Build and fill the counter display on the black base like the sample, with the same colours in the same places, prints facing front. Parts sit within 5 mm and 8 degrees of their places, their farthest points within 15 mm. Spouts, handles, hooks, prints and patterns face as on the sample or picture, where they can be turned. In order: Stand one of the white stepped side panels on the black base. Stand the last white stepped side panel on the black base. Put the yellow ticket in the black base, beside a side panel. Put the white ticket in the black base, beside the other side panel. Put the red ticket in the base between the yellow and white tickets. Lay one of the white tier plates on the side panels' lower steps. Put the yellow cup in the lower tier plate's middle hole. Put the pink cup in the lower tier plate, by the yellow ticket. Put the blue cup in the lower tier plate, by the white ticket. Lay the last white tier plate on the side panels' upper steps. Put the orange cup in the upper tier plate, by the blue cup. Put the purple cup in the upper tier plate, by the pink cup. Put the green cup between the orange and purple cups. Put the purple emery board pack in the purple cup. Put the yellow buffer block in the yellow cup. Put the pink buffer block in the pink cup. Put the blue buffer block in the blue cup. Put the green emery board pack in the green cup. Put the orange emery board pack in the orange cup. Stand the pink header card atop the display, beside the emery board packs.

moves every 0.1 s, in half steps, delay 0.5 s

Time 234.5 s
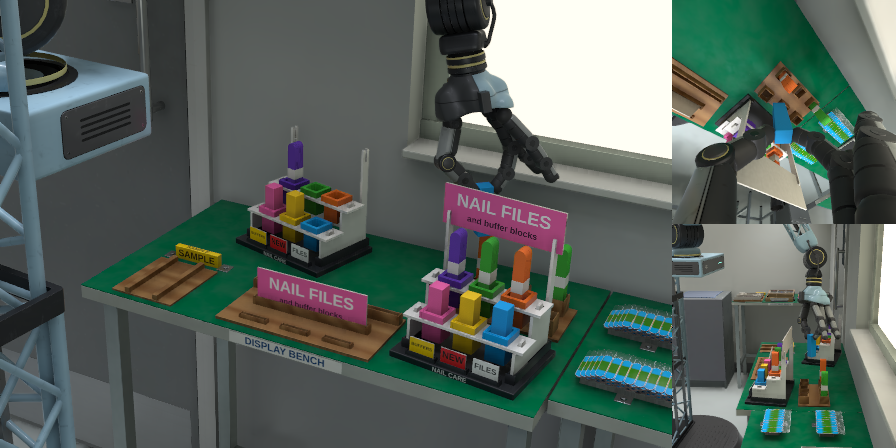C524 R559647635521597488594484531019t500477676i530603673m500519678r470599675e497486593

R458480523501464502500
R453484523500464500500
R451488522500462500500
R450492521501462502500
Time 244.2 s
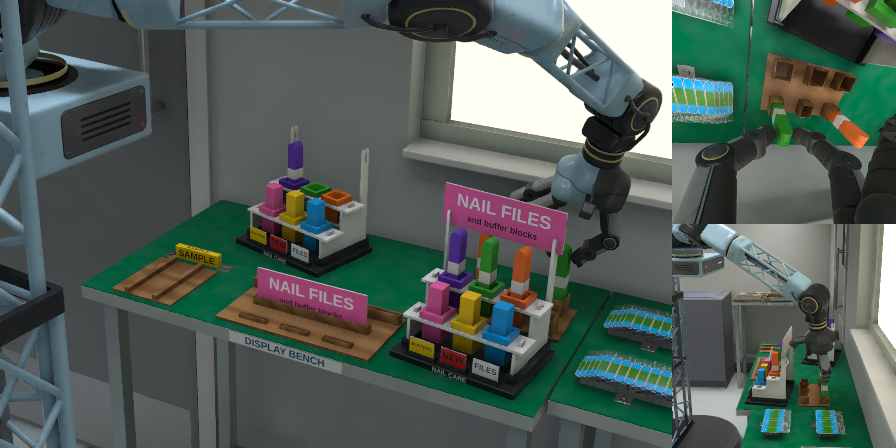C524 R595675628486596523407479531018t500478676i530625657m500519678r470625657e529552543

Rr500492506
R500498500t500508497i500492506m500489496r500492506
R500484500i500492506r500492506
R498468501i500492506r500492505
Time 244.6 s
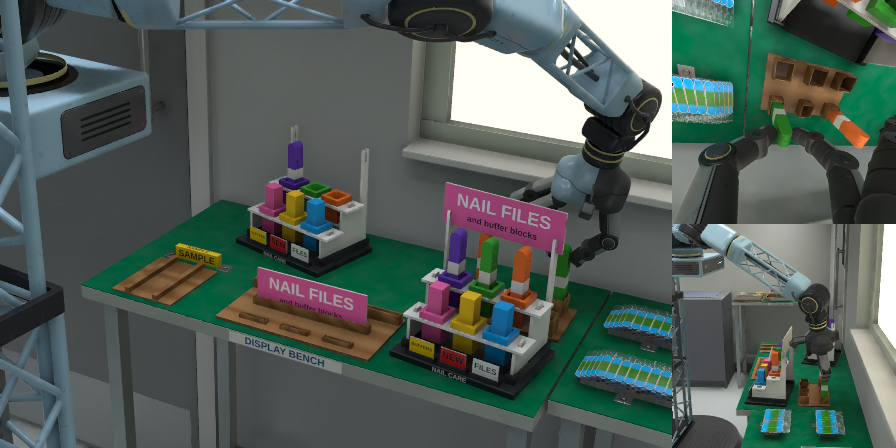C524 R595675628486596523407479531015t500479676i530624658m500517678r470623658e529552543

R498452501i500492505r500492505
R493442503i500495503r500492505
R474432514i500498501r500492505
R449424528i500496502r500492505e489434485
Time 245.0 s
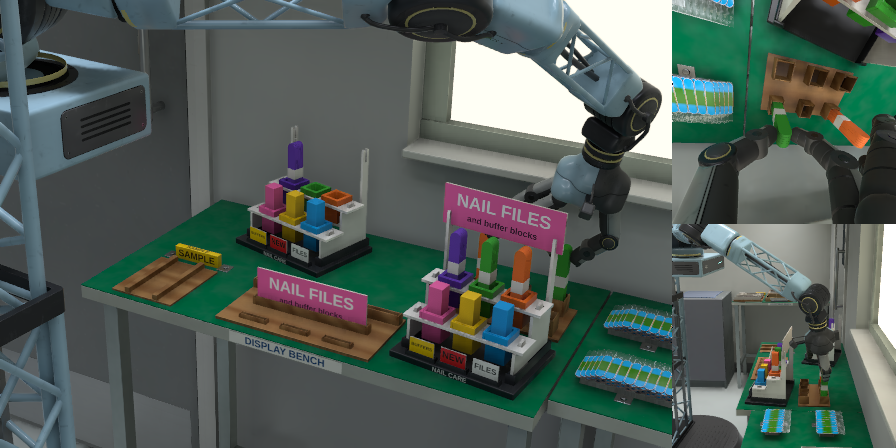C524 R595673628486596523407479531014t500480676i530612667m500517678r470612667e529552543

R431426536r500493504
R423434539500504500500
R418442542500508500500i500495502r500498501
R411450547500508500500
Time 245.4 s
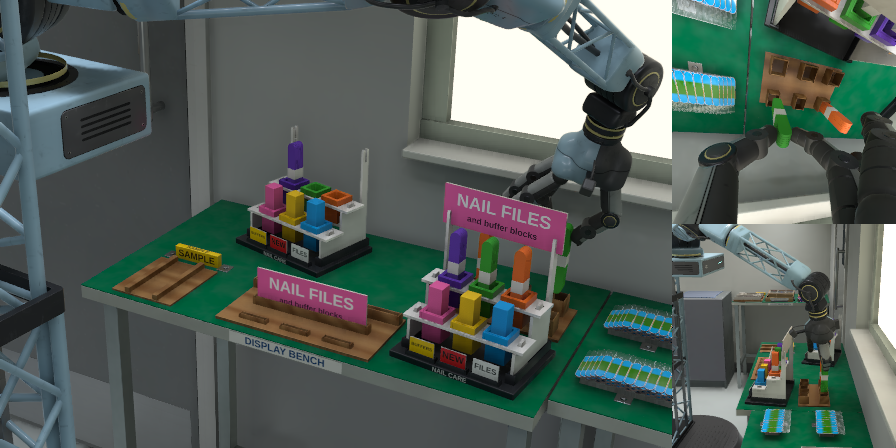C524 R593662629486596523407480531014t500480676i530606671m500517678r470604672e528542541

R408458548500508500500i500496502r500499500
R406466549498510501500i500495502e479438521
R403474548498510501500e479444527
R404480550500510500500r500498500e477442537
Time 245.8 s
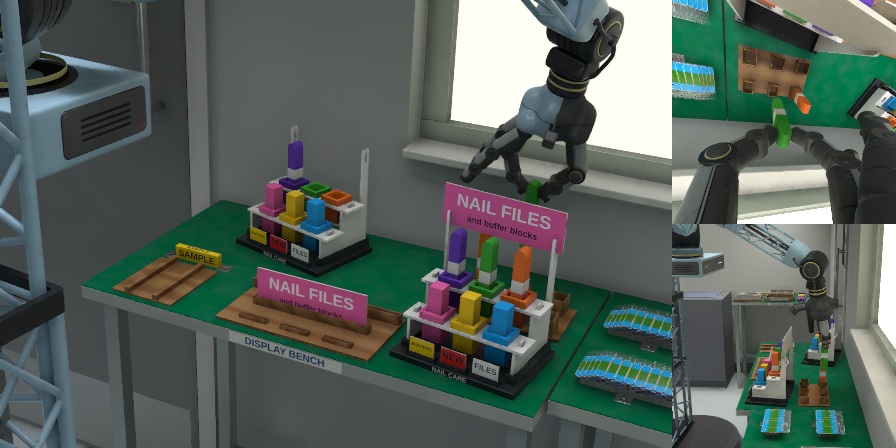C524 R577647637488597523408481534014t500480676i530602673m500517678r470597676e524524540

R404484550500510500500
R402486551500508500500
R402490551500508500500
R403492553500510500500
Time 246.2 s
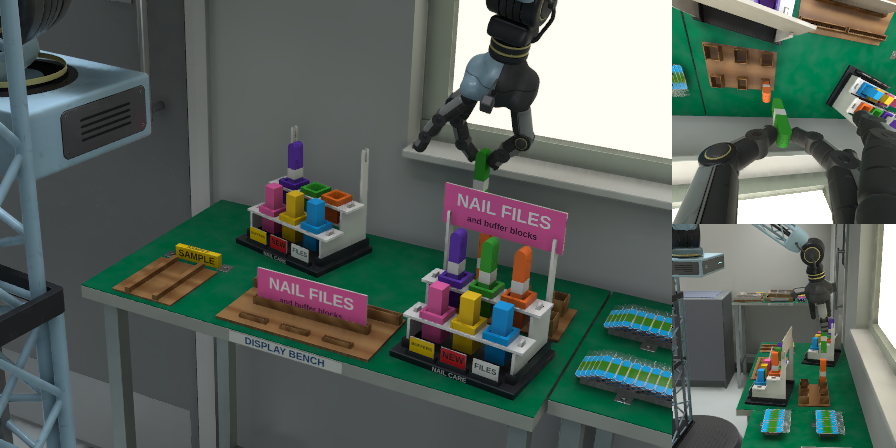C524 R556640648491597523410482541014t500480676i530596676m500517678r470596676e519509545

R404494555500510500500
R405494556498508501500e464462571
R406496560498504501500e467472572
R411498565500502500500e467478577
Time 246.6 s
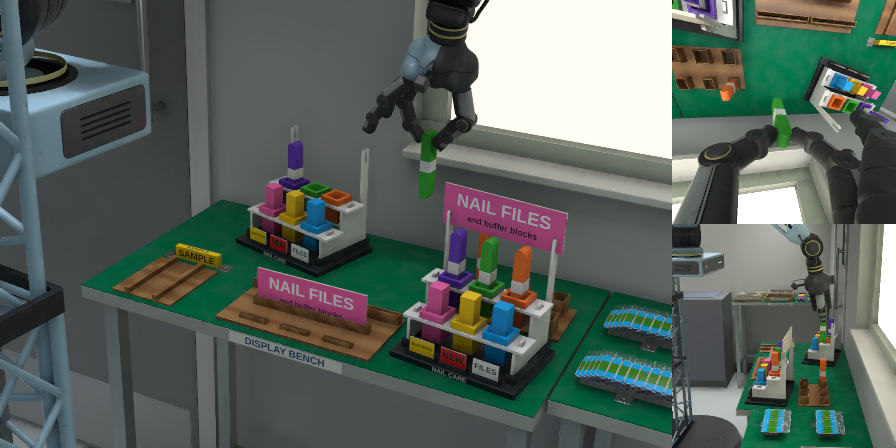C524 R536637659494597523414483547014t500480676i530595676m500517678r470594676e513496557

R416502571500502500500e468486580
R422508575e473498580
R435520569
R450530558
